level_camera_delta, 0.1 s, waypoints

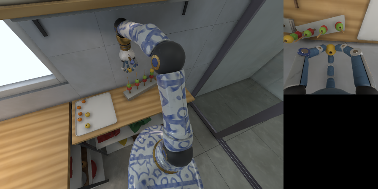R -83 463 544, 3 100 3, -99 3 11, 27, tips 0 -22 146, 19 11 146, -18 10 146. Base. Camera 698, 0 81 58, 100 0 0

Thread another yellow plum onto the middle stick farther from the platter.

R570482525497490502486t500507498i491495496m509495496 B500500500
